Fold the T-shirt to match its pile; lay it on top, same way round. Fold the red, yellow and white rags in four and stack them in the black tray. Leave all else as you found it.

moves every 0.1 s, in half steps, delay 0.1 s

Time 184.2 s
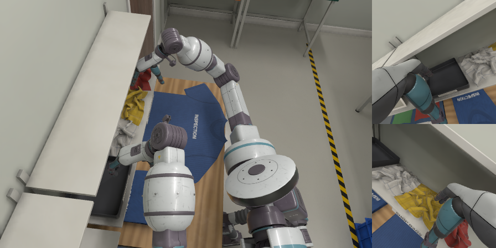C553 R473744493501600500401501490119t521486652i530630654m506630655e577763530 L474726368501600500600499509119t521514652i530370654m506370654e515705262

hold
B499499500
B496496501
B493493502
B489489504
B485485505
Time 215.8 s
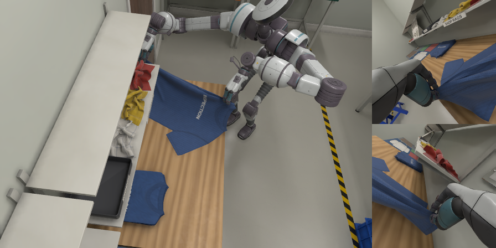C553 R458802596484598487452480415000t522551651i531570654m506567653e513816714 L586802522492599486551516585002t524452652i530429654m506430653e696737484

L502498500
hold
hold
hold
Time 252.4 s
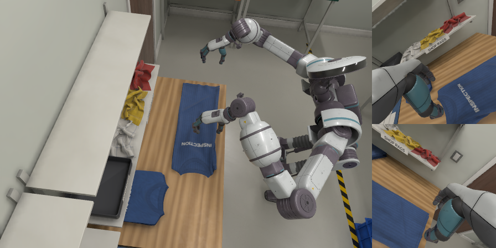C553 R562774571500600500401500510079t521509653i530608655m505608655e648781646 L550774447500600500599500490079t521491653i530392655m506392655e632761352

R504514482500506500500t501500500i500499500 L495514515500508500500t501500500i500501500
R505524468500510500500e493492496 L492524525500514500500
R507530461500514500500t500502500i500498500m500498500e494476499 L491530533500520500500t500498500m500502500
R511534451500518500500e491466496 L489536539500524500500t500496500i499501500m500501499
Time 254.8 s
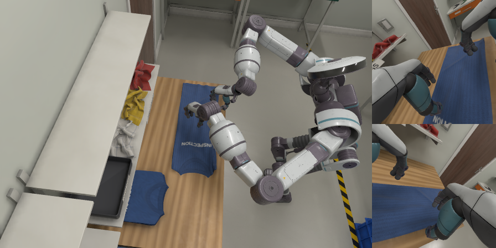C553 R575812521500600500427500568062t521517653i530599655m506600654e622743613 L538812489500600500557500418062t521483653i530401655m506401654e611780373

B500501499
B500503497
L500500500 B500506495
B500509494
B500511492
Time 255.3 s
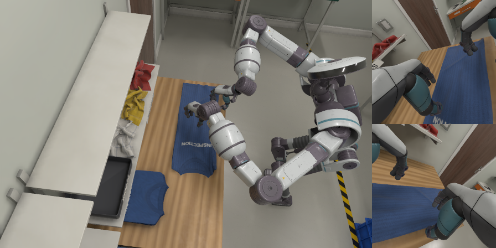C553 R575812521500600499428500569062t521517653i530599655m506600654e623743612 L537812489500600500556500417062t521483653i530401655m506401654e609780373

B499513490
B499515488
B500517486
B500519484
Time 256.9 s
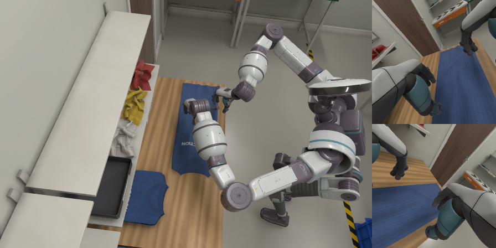C553 R576812517500600500446500584063t521517653i530599655m506600654e644743595 L532812495500600500534500406062t521483653i530401655m506401654e577780365

B500539469
B500540468
B500540468
B500540468
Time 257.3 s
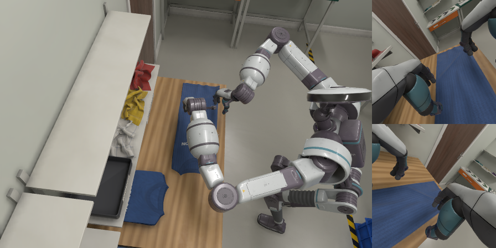C553 R576812515500600500456500590063t521517653i530599655m506600654e653743585 L531812498500600500524500403062t521483653i530401655m506401654e559780364

B500540468
B500540468
B500541467
B500541468
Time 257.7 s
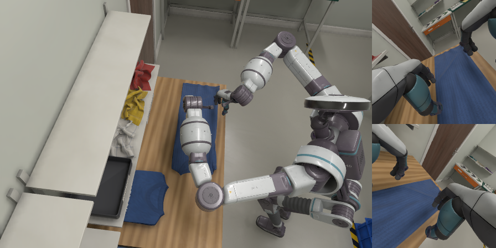C553 R577812513500600500465500594063t521517653i530599655m506600654e660743575 L529812501500600500515500401062t521483653i530401655m506401654e544780364

B500540468
B500539469
B500539469
B499538469
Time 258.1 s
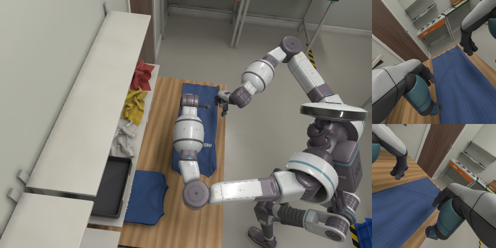C553 R576812512500600500473500596063t521517653i530599655m506600654e664743568 L528812503500600500506500400062t521483653i530401655m506401654e534780366

B499537470
B500536471
B500535472
B500534473
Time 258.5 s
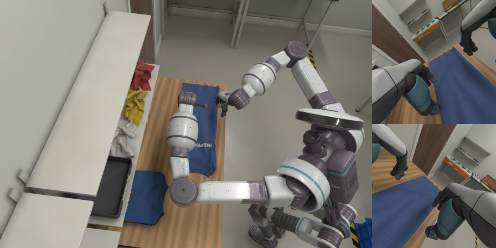C553 R576812510500600500482500598063t521517653i530599655m506600654e670743556 L528812506500600500496500400062t521483653i530401655m506401654e517780370

B500533474
B500531475
B499529477
B499527478
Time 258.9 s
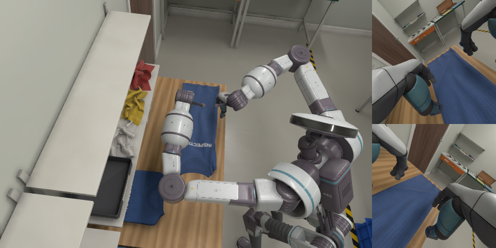C553 R576812509500600500489500599063t521517653i530599655m506600654e672743549 L527812508500600500489500401062t521483653i530401655m506401654e509780372

B500526479
B500524481
B500522483
B500520484
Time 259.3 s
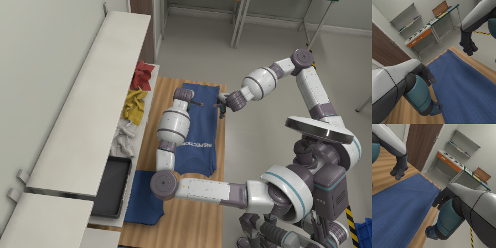C553 R576812508500600500496500600063t521517653i530599655m506600654e674743540 L527812510500600500483500401062t521483653i530401655m506401654e499780376

B499518486
B499515488
B500513489
B500511491
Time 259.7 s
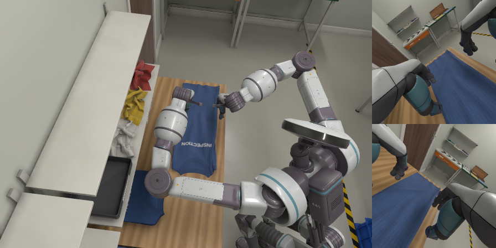C553 R576812507500600500499500600063t521517653i530599655m506600654e675743537 L527812511500600500479500402062t521483653i530401655m506401654e494780378

B500509493
B500506495
B500504497
hold
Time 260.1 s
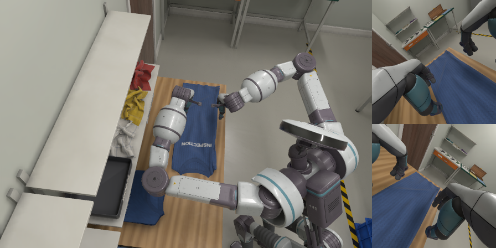C553 R575812507500600500501500600063t521517653i530599655m506600654e675743534 L527812512500600500478500403062t521483653i530401655m506401654e491780380

hold
hold
R498512502e495484495 L496512501
R494526501e490476492 L492526500500498500500
R489542502e486496497 L485544501500496500500
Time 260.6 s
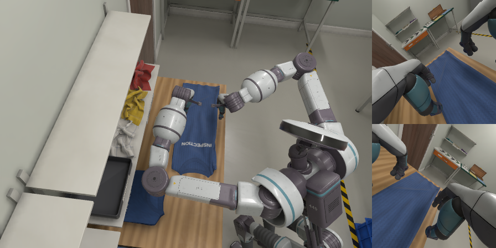C553 R575814507500600500501500600063t521517653i530599655m506600654e674740533 L527813512500600500478500403062t521483653i530401655m506401654e491781379

R487554503e481522502 L481556502
R487562505e481530504 L479562503500496500500
R488568506e479536503 L481566502
R489560504e481532504 L485562501500498500500e501516494
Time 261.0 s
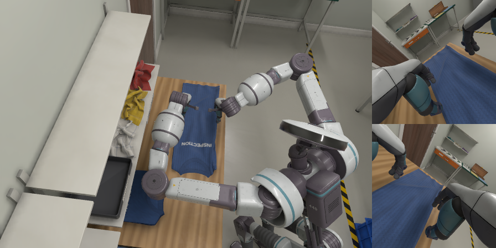C553 R572826507500600500501500600063t521517653i530599655m506600654e670746534 L523826513500600500481500402062t521483653i530401655m506401654e491786378

R494556501e483530502 L492556500500498500500e502522492
R496548499 L494552501
R496544499 L498546502
R496534501 L498538500
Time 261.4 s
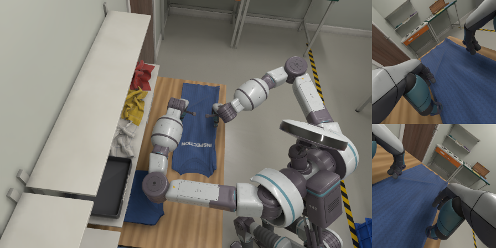C553 R571837508500600500501500600063t521517653i530599655m506600654e667752534 L521838513500600500481500402062t521483653i530401655m506401654e492790377

R500528500 L500530500
R500518500 L500520500
R500512500 L500514500
hold
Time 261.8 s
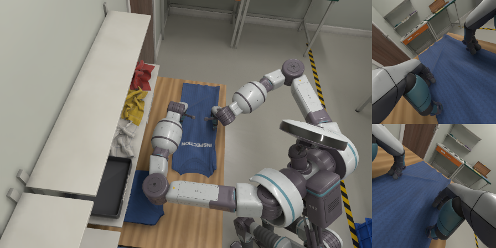C553 R571843508500600500501500600063t521517653i530599655m506600654e666755534 L521843513500600500481500402062t521483653i530401655m506401654e492793377

hold
hold
hold
R500504500 L500504500
R500508500 L500508500
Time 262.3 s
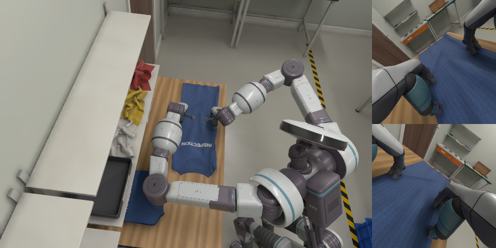C553 R571843508500600500501500600063t521517653i530599655m506600654e666755534 L521844513500600500481500402062t521483653i530401655m506401654e492793377

hold
hold
R500500500
Re495490497
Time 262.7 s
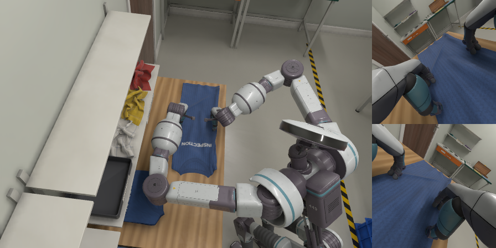C553 R571844508500600500501500600063t521517653i530599655m506600654e666756534 L521845513500600500481500402062t521483653i530401655m506401654e492793377

hold
hold
hold
L500502500
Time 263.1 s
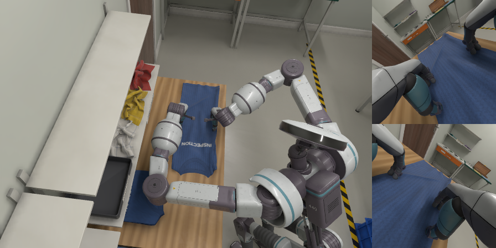C553 R571844508500600500501500600063t521517653i530599655m506600654e666755534 L521845513500600500481500402062t521483653i530401655m506401654e492794377

R500504500 L500506500
R500508500 L500508500
hold
L500506500
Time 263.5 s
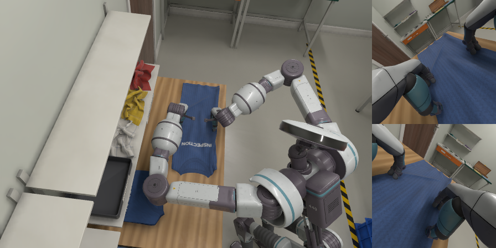C553 R571845508500600500501500600062t521517653i530599655m506599654e666755534 L521845513500600500482500402062t521483653i530401655m506401654e492794377

hold
Rm500499500 Li500501500
hold
Li501501500
hold
R500504502
Rm501499501
Lt500500501m499499501
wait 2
R498506500t500501500
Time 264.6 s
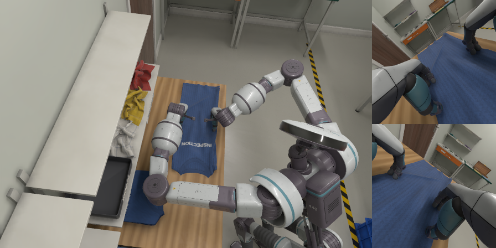C553 R571845508500600500501500600062t522516653i530599655m506599655e666755534 L521845513500600500482500402062t521483654i530401655m505401655e492794377

R498510500m500501500 Lt500501500m500499500
Li499500500
Lm501499500
Lt500501499
hold
Rm499500499
hold
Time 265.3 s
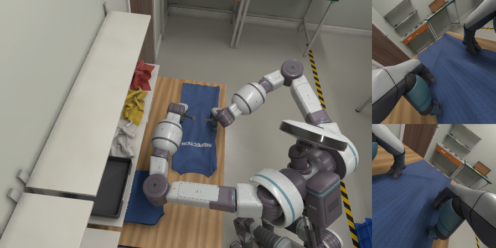C553 R571845508500600500501500600062t521517653i530599655m506599654e666756534 L521845513500600500481500402062t521483653i529401655m506401655e492794377

R500510500t500502500i500498500m500498500 Lt500499500i500502500m500502500e500494500
Rt500504500m500499500 L500508500t500496500i500503500
Rt501509499i500495499m500498500 Lt501491499i500506499m500503499
Rt501514499i500492499m500496500 Lt501488499i500508499m500504499
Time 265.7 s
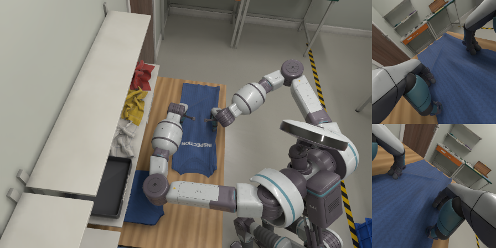C553 R571845508499600500501500600059t521518653i530597654m506598654e666756534 L521845513500600500481500402057t521480653i529403654m506402654e492793377

Rt501516498i500490499m500495500 L498506502t501488499i500508499m500505499
R500508502t501515498i500491499m500494499 Li500507500m500504500
Rt501508499i500494500m500495500 Lt500496500i500504500m500503500
Rt500503500i500497500m500496500 Lt500499500m500502500
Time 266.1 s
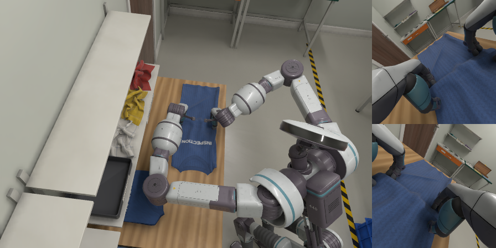C553 R571846508499600500501500600035t522534651i530588653m506592653e666756534 L521846513500600500481500402040t522470652i529410654m506408654e492793376

Rt500497501i500500501m500499501 Lt499502500i500501500
Rt499493502i500504501m500501501 Lt499505501i500498501m500499501
Rt499489502i500506501m500503501 Lt499507501i500497501m500498501
Rt499489502i500506501 Lt499507501i500497500
Rt500489501i500505500m500503501 Lt500506501i501496500
